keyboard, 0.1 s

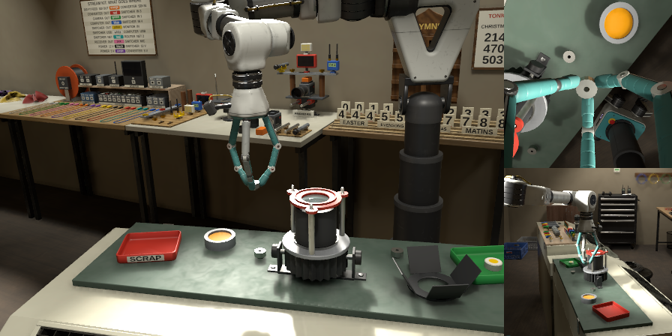R -15 349 944, 1 100 0, 19 0 98, 19, tips 0 -17 199, 13 7 199, -14 7 199. Base. Camera 1364, -2 32 95, 100 5 0

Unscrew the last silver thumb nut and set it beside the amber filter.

> a1 f21 e4 x16
